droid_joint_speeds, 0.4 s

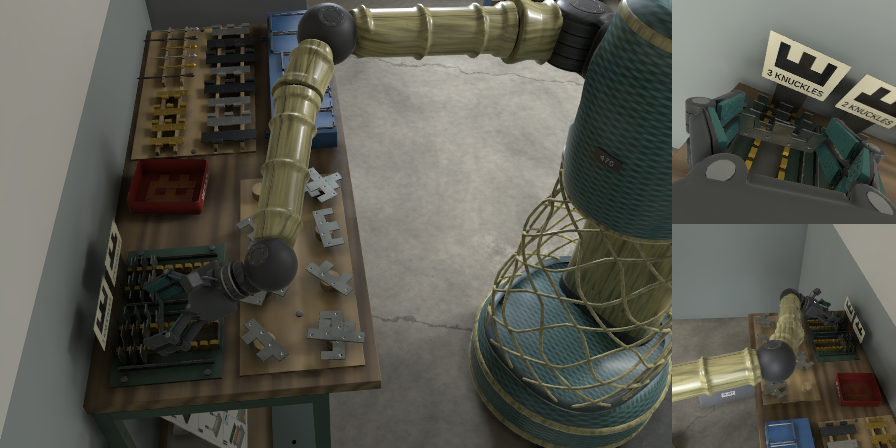R joints 99 31 66 80 35 69 95, 1055 -247 74, 78 -42 -46, -45 -89 6, 99. Torso joints 558. Camera 1198 470 1038, -40 -54 -74, -80 60 -1

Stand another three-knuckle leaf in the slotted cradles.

[-0.06, -0.05, 0.00, -0.08, -0.13, 0.06, 0.21, 0.20, 0.000]
